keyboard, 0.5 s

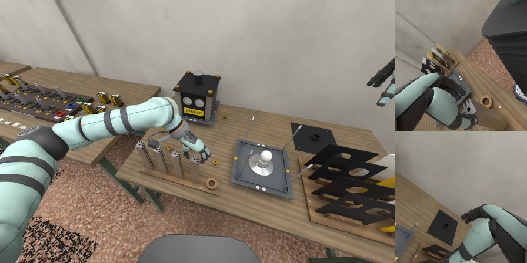R 431 188 300, 0 100 0, 53 0 85, 81, tips 13 -10 103, 18 89 104, 3 90 105. L -11 427 265, 0 100 0, -96 0 29, 39, tips 13 -13 104, 18 -65 106, 3 -65 105. Base. Head 2 42. Camera 1394, 0 74 67, 100 0 0

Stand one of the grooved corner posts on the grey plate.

L> a1 f25 x10 thumb 0 -5 0 index 0 6 -1 middle 0 4 0
